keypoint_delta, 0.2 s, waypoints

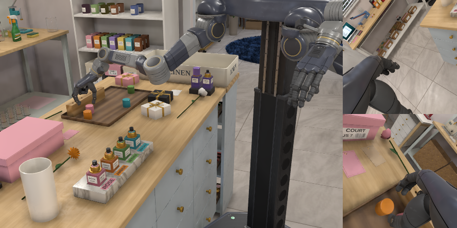R -412 646 1632, -2 100 -1, -99 -2 -11, 49, tips 15 15 124, 24 78 125, 6 79 125, -10 40 67, -21 39 60. L 349 386 973, 0 100 0, 75 0 66, 96, tips 15 12 123, 21 -106 124, 4 -106 125, -13 -107 122, -28 -104 102. Base. Camera 737, -1 40 91, 100 3 0

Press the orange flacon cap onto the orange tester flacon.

R500521500505499501496499501t500500500i500500500m500500500r500501499l500500500 L500500500 B500500500
